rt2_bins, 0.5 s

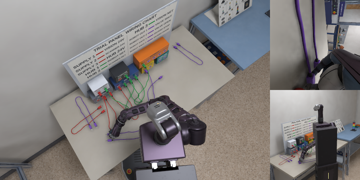R 179 272 12, 0 74 -67, -100 0 0, 9, tips 13 24 105, 13 55 106, 5 36 62, -8 34 55, -18 33 50. Base. Camera -53 111 1322, 38 -3 -92, -9 -100 -1

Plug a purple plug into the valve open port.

0 128 128 128 128 128 128 255 128 132 127 129 122 128 128 128 128 128 128 128 128 128 128 128 128 128
